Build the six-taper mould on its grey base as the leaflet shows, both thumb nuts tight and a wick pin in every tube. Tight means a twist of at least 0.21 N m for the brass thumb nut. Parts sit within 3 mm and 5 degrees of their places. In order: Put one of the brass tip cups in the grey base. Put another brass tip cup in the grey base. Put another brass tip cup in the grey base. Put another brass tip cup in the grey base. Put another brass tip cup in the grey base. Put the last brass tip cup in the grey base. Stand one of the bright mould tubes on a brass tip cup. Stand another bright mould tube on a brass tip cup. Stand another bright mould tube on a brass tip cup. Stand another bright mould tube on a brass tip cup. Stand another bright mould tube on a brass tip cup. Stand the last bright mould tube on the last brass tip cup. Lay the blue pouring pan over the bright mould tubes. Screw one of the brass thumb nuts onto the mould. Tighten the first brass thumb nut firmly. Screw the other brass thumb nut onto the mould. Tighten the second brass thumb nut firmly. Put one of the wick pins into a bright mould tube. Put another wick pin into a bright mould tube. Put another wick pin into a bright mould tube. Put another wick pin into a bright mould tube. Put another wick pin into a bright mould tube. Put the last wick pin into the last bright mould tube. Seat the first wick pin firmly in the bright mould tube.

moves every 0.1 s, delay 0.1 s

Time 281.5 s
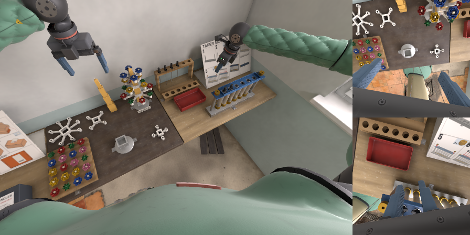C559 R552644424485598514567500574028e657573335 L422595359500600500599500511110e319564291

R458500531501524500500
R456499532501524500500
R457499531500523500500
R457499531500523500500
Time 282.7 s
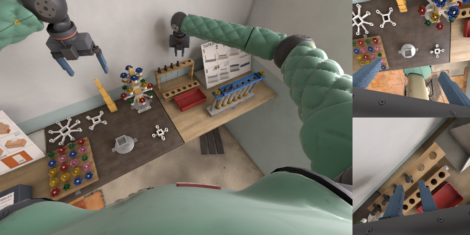C559 R505652459503598520599499488028e601584368 L423595359500600500599500511110e320564291

R501515500
R502506498
hold
hold
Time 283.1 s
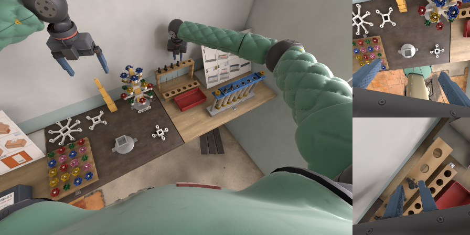C559 R504658460504598521598499483028e599586368 L423595359500600500599500511110e319564291

R500499499
hold
hold
R503499499
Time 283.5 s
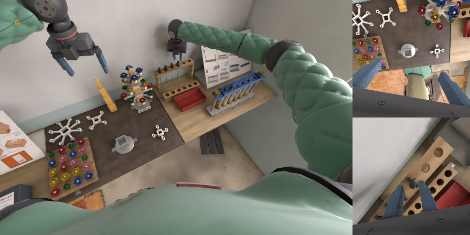C559 R503658460504598521599499483028e599587368 L423595359500600500599500511110e320564291

R505499499
hold
R502498499
hold
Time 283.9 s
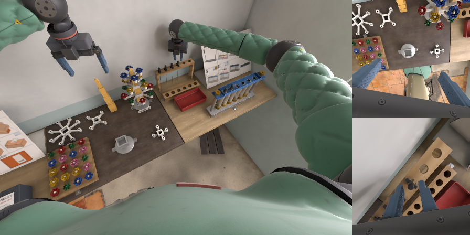C559 R504658460504598521599499483028e599587368 L423595359500600500599500511110e319564291

hold
R499506499
R499513498
R500516498
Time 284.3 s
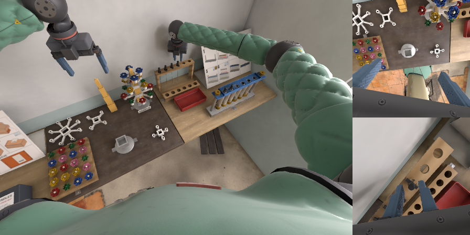C559 R503661460504598521599499483028e598588367 L423595359500600500599500511110e320564291

R501513499e488506501
R501508499
hold
hold
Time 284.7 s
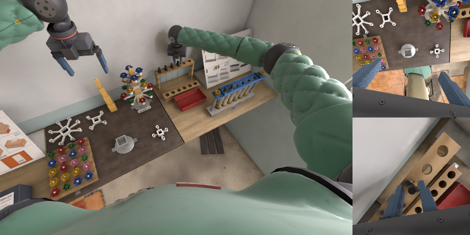C559 R503665460504598521599499483028e598589367 L423595359500600500599500511110e320564291

R502498498500500500472
hold
hold
hold
R501495499
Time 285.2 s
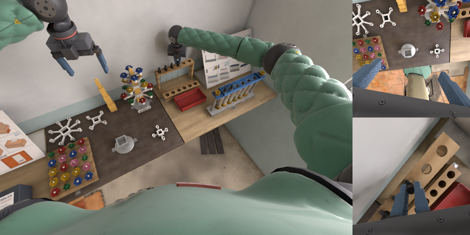C559 R504665460504598521599499483012e598589367 L423595359500600500599500511110e320564291

R501487499
R501474499500497500500
R501459499500491501500
R501449499500487501500e502479506
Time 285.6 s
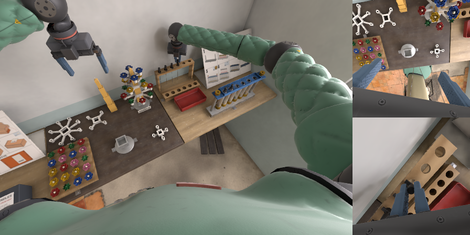C559 R504658460504598521599499486012e600585368 L423595359500600500599500511110e320564291

R500444498500484500500e501475507
R500444498500483500500e500475506
R500445499500483500500e498478506
R504448497500483500500e502478504
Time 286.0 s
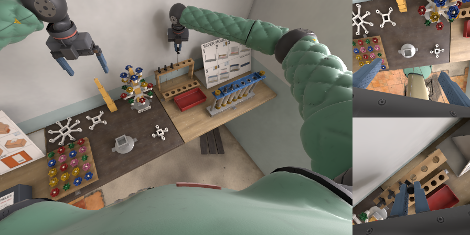C559 R503636460498598521600500509012e605574369 L423595359500600500599500511110e319564291

R512453492500484500500
R525462485500484500500
R536471478500484500500
R544480474499483500500
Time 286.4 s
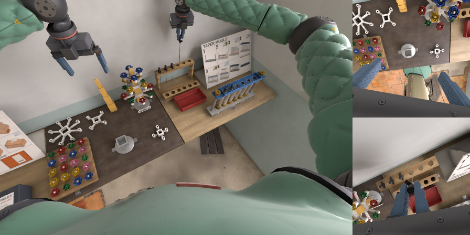C559 R512617454493598521593499536012e618566365 L423595359500600500599500511110e320564291

R547486472499483500500
R547491471499483500500e540497477
R547494471500483500500e540497475
R547494471500483500500e539498473
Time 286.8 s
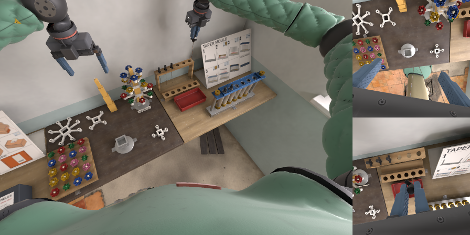C559 R528613444489598518583499555012e637564354 L422594359500600500599500511110e319564291

R547495471499483500500e537499472
R547495471499483500500e535498471
R547494471500483500500e534498469
R548494470500482500500e533497468
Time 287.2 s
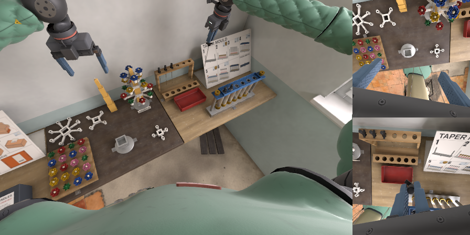C559 R548611433485598515567499574012e655563339 L422595359500600500599500511110e319564291

R547494470499482500500e530496468
R548495470499483500500
R546496471500483500500
R547499471500483500500
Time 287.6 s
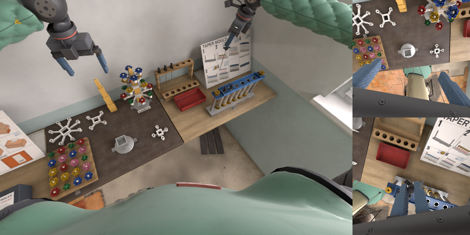C559 R570609419481598510543499590012e669560323 L422595359500600500599500511110e318564291

R545503472500483500500
R539510475500484500500
R530518480500486500500
R517520487500490499500
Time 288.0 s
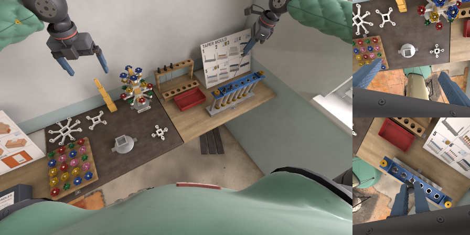C559 R585612410479598506523499597012e678559308 L422595360500600500599500511110e318564292

R506516494499494499500
R500510498
hold
R499499498501500500500
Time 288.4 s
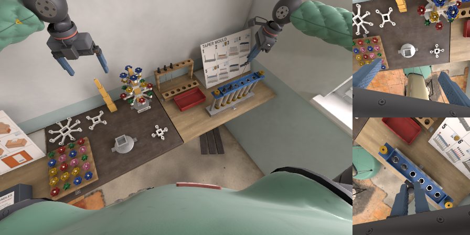C559 R588619408479598503516500599012e679560307 L422595360500600500599500511110e318564292

hold
hold
R498504498
R497513498e495503509
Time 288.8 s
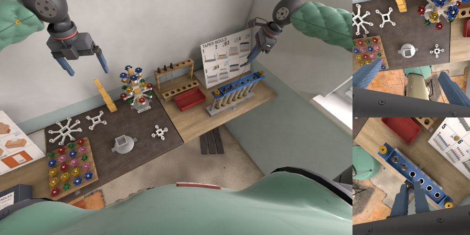C559 R588620408479598504516499599012e679561306 L422595360500600500599500511110e318564292

R497526498
R498536499
R499545498
R499547499
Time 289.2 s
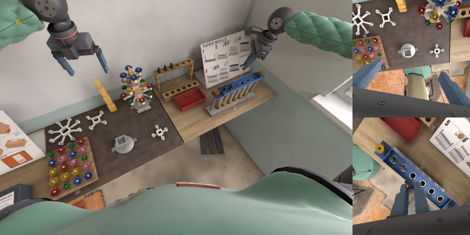C559 R588632408479598504516499599012e678564307 L422595360500600500599500511110e318564292

R499545498
R499537498
R500528499e493509510
R499519499
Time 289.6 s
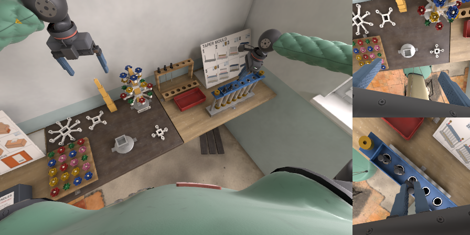C559 R587650408479598504516499599012e677569308 L422594359500600500599500511110e318564291

R499514499
R499511498
R499509499
R499507499
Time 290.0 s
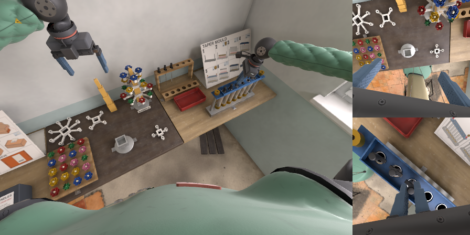C559 R588657408479598504516499599012e676570309 L422594360500600500599500511110e318564292

hold
R500500498
hold
hold
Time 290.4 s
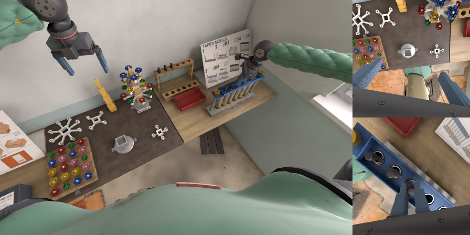C559 R588658408479598504516499599012e676571309 L422594360500600500599500511110e318564292

hold
hold
R498498499
R497498499
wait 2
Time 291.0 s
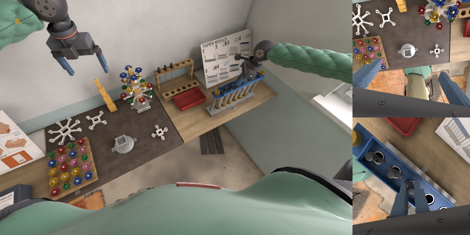C559 R587658408479598504516499599012e676571310 L422594360500600500599500511110e318564292

R500498499
R501498499
R501498499
hold
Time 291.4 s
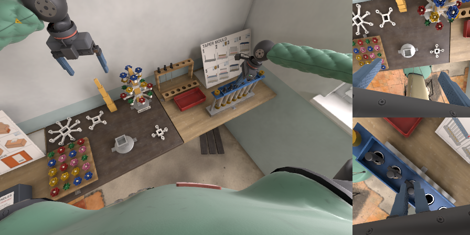C559 R588658408479598504516499599012e676571309 L422594360500600500599500511110e318564292

hold
R499498499500500500516
hold
hold
hold
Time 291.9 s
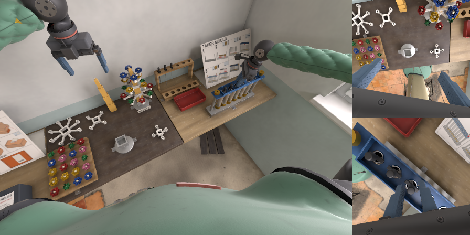C559 R588658408479598504516499599028e676571309 L422594360500600500599500511110e318564292

R499497498
R499491498
R499482499500501500500
R495471501500506500500
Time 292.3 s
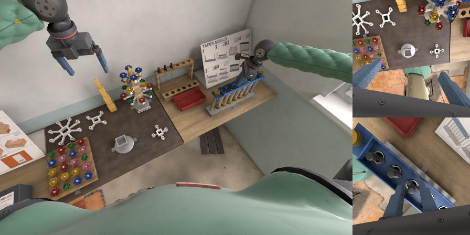C559 R588655408479598504516499599028e676570309 L422594359500600500599500511110e318564292

R488463504500511500500
R474464511500516500500
R462475517500519500500e479504533
R452484522500521500500e471508542
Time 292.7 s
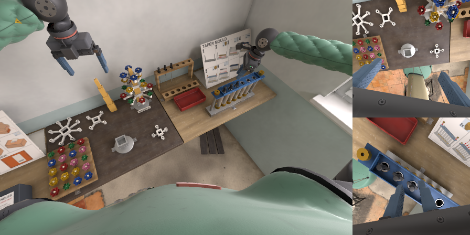C559 R578643413480598508537499593028e673569315 L422594360500600500599500511110e318564292

R450491524500521500500e467510544
R450497523500521500500
R451499522500521500500
R452500521500521500500
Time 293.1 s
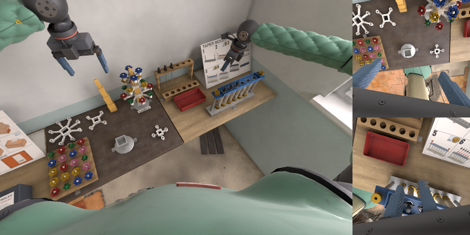C559 R560641422483598513560500580028e661573330 L422595360500600500599500511110e319564291

R451500522500521500500
R450500522500521500500e453511542
R451501523501521500500
R452501523501521500500
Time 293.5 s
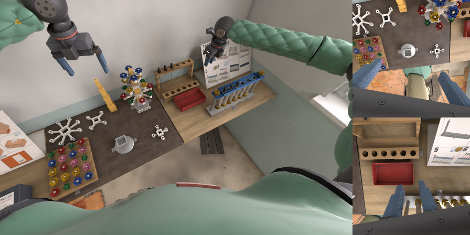C559 R540642432488598517582500558028e644577346 L422594359500600500599500511110e319564291

R452501522500521500500
R452501522500521500500
R452501523501521500500e442509532
R454502522501521500500e441507529
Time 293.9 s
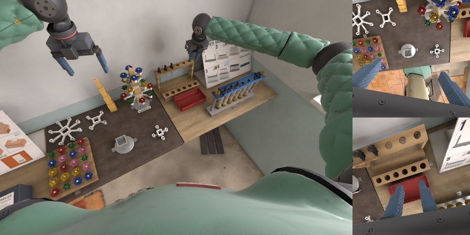C559 R518643443495598520596500527028e625581358 L422595359500600500599500511110e319564291

R452504522501522500500e438508527
R454511521500521500500e436512523
R459516519500520500500e439514518
R471522514501517500500e451515511
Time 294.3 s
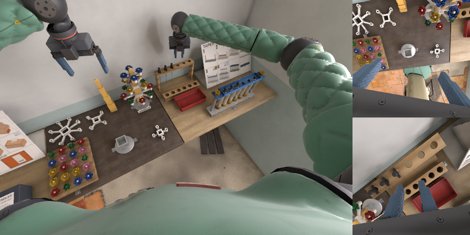C559 R498648452501598520600499496028e602585367 L423595359500600500599500511110e320564291

R483525508501514501500
R495522503501508501500
R500514500
R502506498500500500500
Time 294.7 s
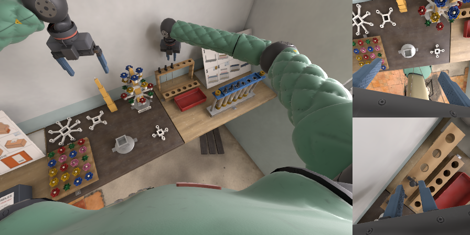C559 R494657455504598521599500483028e595589368 L423595359500600500599500511110e320564291

hold
hold
R500499500
R501500500
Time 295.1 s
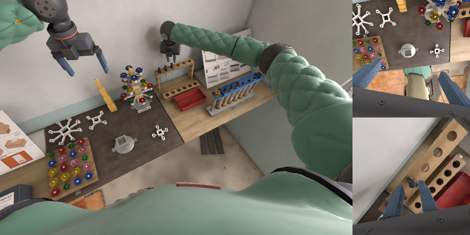C559 R493658455504598520599500483028e594590368 L423595359500600500599500511110e319564291

R502503499
R503507499
R502512499
R502515499
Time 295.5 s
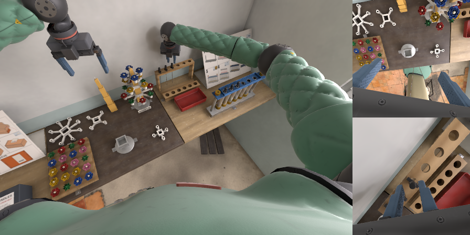C559 R494660455504598520599500483028e594591368 L423595359500600500599500511110e320564291

R501513499
R501508499
hold
hold
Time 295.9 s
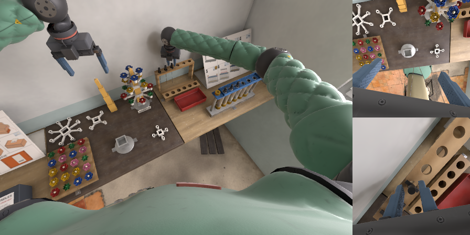C559 R494666455504598520599500483028e593594367 L423595359500600500599500511110e320564291

R501498498500500500472
hold
hold
hold
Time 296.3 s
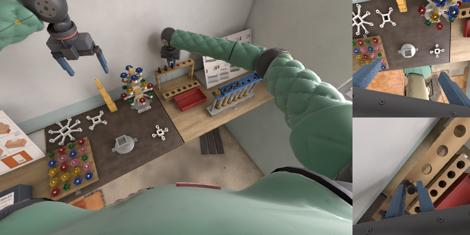C559 R494665455504598520599500483013e593594367 L423595359500600500599500511110e320564291

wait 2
R501497499
R501491499
R501481499e493492505
R501466499500495500500e498484506
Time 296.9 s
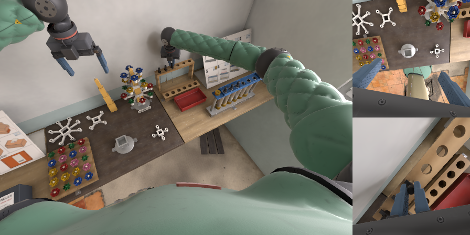C559 R494662455504598520599500483012e593592368 L423595359500600500599500511110e320564291

R501453499500489500500e501478507
R501446499500486500500e502477506
R500443499500484500500e501476506
R500444498500484500500e500476506
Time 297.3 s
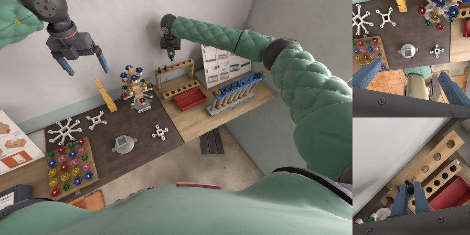C559 R493644455500598521600500499012e598581369 L423595359500600500599500511110e320564291

R503447498500485500500e501478505
R510452496500485500500e507481502
R520460492499486500500e515484498
R534470487500486500500e528489492
